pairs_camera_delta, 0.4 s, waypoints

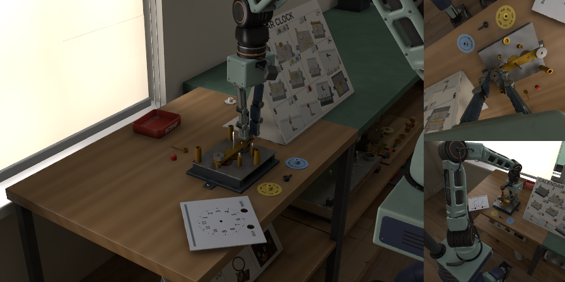R 87 -29 1332, 0 89 47, -74 32 -59, 23. Base. Camera 671, 0 -89 -46

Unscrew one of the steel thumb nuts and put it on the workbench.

position x=-1 y=+0 z=+0 rotation rx=-0.2 ry=-43.8 rz=-23.0 grip=-23
